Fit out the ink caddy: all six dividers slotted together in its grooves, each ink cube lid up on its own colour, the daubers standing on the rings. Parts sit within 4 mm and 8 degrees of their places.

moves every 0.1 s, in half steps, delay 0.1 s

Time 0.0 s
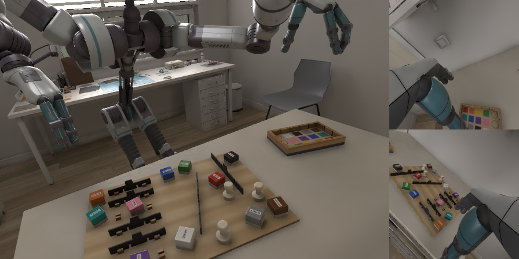C526 R408553378500600500570500428119t521486652i530630654m506630655e319422445 L579523417500600500431500572119t522514652i530370654m506370654e575525535

hold
L500500508
L501500521
L502500548
L503500577
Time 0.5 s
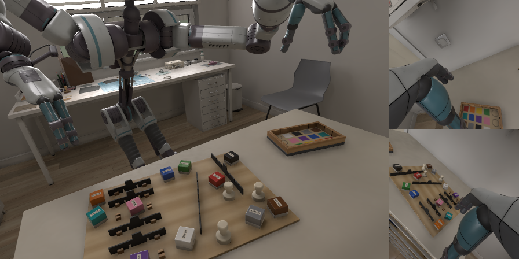C526 R408553378500600501570500428119t521486652i530630654m506630655e319422445 L579523420500600500431500572119t522514652i530370654m506370654e575525537

L504500601
L505498614
L504498618e510504609
L504500620e507500616
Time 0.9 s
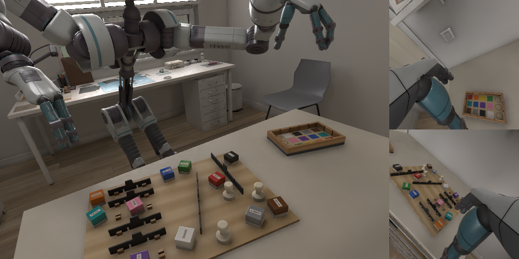C526 R408553378500600501570500428119t521486652i530630654m506630655e319422445 L580523440501600499431501572119t522514652i530370654m506370654e578528553

L504500620
L504500620
L506498620
L504500620
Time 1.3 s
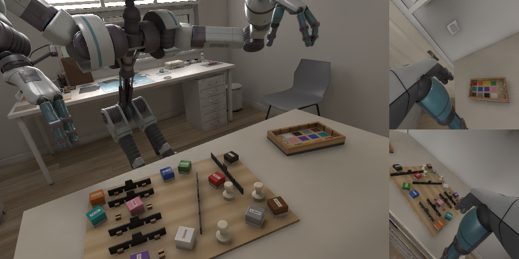C526 R408553378500600501570500428119t521486652i530630654m506630655e319422445 L581523467501600499431501572119t522514652i530370654m506370654e578528583

L504500620
L504498620
L505498622e455464644
L505498622e444450649
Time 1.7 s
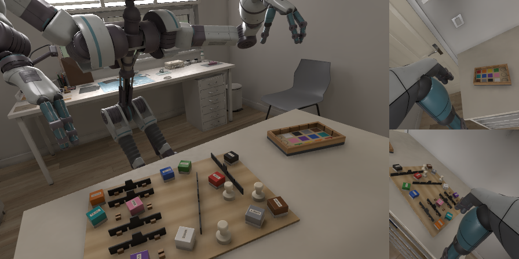C526 R408553378500600501570500428119t521486652i530630654m506630655e319422445 L582523491501600500431501572119t522514652i530370654m506370654e571524611

Re498502498 L505500616e432442647
L505498608
L503498585
L501500558
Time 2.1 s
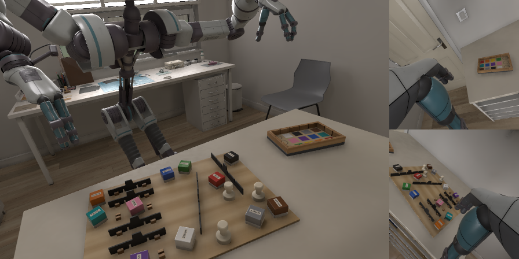C526 R408553378500600500570500428119t521486652i530630654m506630655e319422445 L582522512501600500431500572119t522514652i530370654m506370654e557512638

L502500529
hold
hold
hold
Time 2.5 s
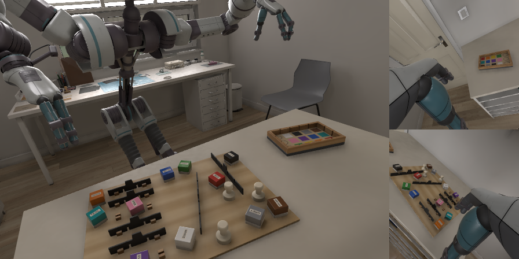C526 R408553378500600500570500428119t521486652i530630654m506630655e319422445 L583522516500600500431500572119t522514652i530370654m506370654e553508643

L500500502
hold
hold
hold
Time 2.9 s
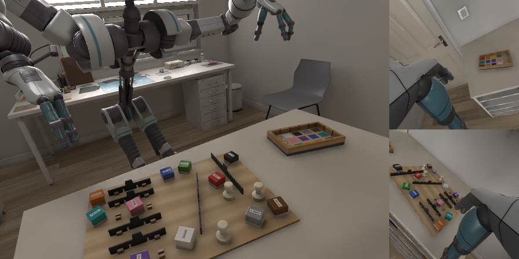C526 R408553378500600500570500428119t521486652i530630654m506630655e319422445 L582522516500600500431500572119t522514652i530370654m506370654e553508643

Ri498500500m500490500
Ri496500500m500463493
Ri493500499m501436468
Ri494500499m502440450
Rm503465449
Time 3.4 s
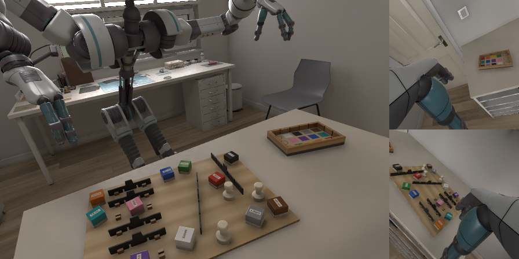C526 R408553378500600500570500428102t521486652i526629653m505589645e319422445 L583523516500600500431500572119t522514652i530370654m506370654e553508643

hold
hold
Rm500500497
hold
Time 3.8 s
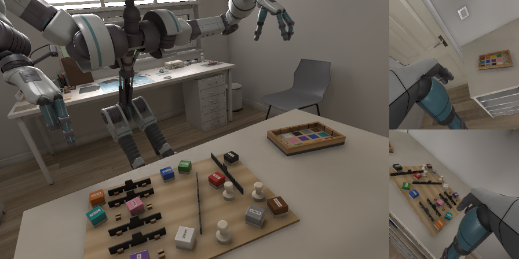C526 R408553378500600500570500428085t521486652i522629653m508554594e319422445 L583523516500600500431500572119t522514652i530370654m506370654e553508643

Rm500500499
hold
Rt500501500i499495501
R500498500t500504501i499489502
R500496500t500507501i500486502e489506502
Rt500509501i500487501
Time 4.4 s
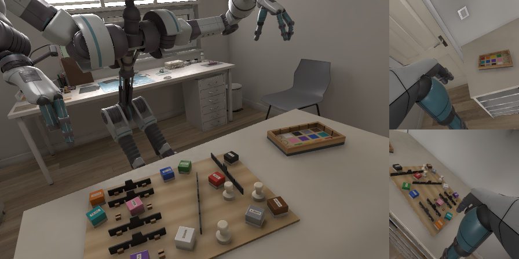C526 R408552378500600501569500428079t522489652i521621654m508554593e319422445 L583523516500600500431500572119t522514652i530370654m506370654e553508643

Rt500510500i500489500
Rt500510500i500490500
Rt500511500i500490500
Rt500511500i500489500
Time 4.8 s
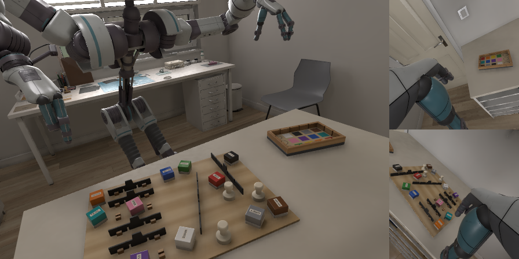C526 R408552378500600501570500428058t522502653i521606655m508554593e318423445 L582523516500600500431500572119t522514652i530370654m506370654e553508643

Rt500511500i500489500
Rt500511500i501489500
Rt500511500i501489500
Rt500511500i501489500
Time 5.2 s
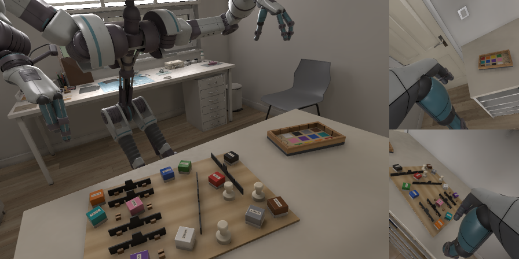C526 R408552378500600501570500428038t522515653i522593655m508554593e318423445 L583523516500600500431500572119t522514652i530370654m506370654e553508643

Rt500510500i501489500
R498500498t500510500i500495500
Rt499510500i500495500
R495500495498502498500t500510500i500496500e484512500
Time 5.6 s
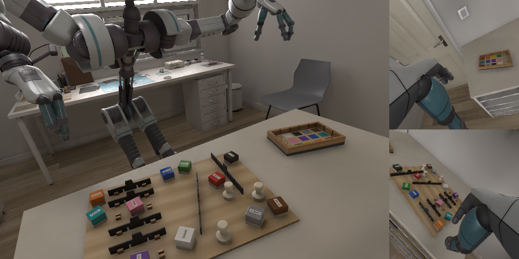C526 R408552378500600501570500428020t522528653i523582655m508554593e318423445 L583523516500600500431500572119t522514652i530370654m506370654e553508643

R494498492499502496500t500500499i500498500e475520501
R492498490499502496500t501507498i502489497m500500498e473522502
R490500488499502496500t500501500i500499500m501500500e477520501
R490500488499504494500t500502501m500500501e475526501
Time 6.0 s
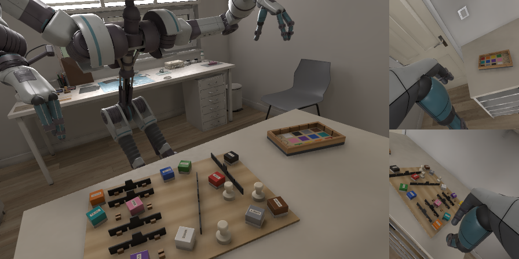C526 R407552376502600500569498427009t522535652i524574654m508554592e314425445 L582523516500600500431500572119t522514652i530370654m506370654e553508643

R491500486499504494500t499501501m500500501e469528501
R489502483499504494500t500501500i500499500e463534500
R487502483499502494500t501510497i502490497m500500497e462538498
R486504480500502492500t500502500i500501500m500500501e459540499
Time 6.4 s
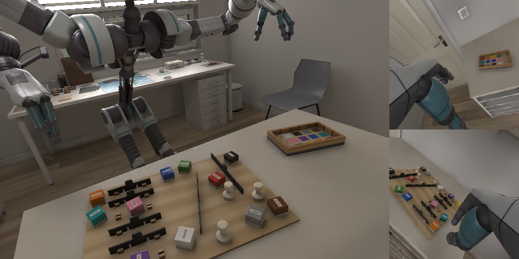C526 R405552373507600499567495426008t521537653i524576655m508554593e308431445 L583523516500600500431500572119t522514652i530370654m506370654e553508643

R488506479500504492500m500500501e460546497
R490508479500504492500e458552497
R492508480500504492500e458554497
R492510480500502490500e458558495
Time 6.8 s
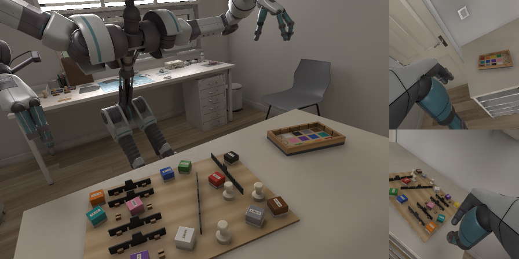C526 R403554368514599499564491424007t521538653i524578655m509554593e298442445 L583523516500600500431500572119t522514652i530370654m506370654e553508643

R495514478500502490500e459562493
R499516479500502490500e459568489
R501518478500502490500e464570488
R507520479500500490500e467572484
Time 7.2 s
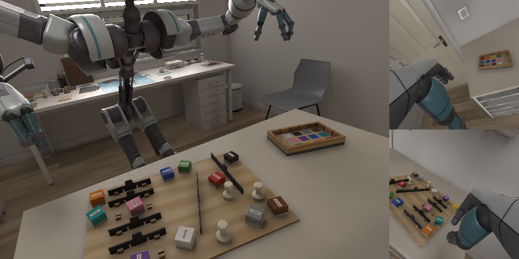C526 R403556365520598499563487423008t521538653i524578655m509554593e292452443 L583522516500600500431500572119t522514652i530370654m506370654e553508643

R511522480500498490500e471576481
R517524481500498490500e474576478
R520526482500498490500e479578475
R527526481500496490500e486580470
